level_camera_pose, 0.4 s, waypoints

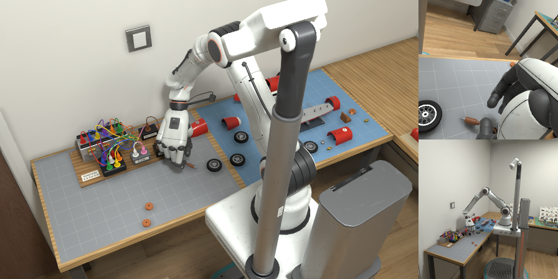R -94 1223 1056, 10 99 -4, -27 -1 -96, 9, tips 24 45 155, 25 89 157, 9 61 105, -14 57 94, -30 56 85. Base. Camera 1269, -1 73 69, 100 1 0
R476806514510599496473499404009t500500500i500500500m500500500r500500500l500500500 B500500500

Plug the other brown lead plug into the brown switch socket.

R479816515489599502479500402010r500500499
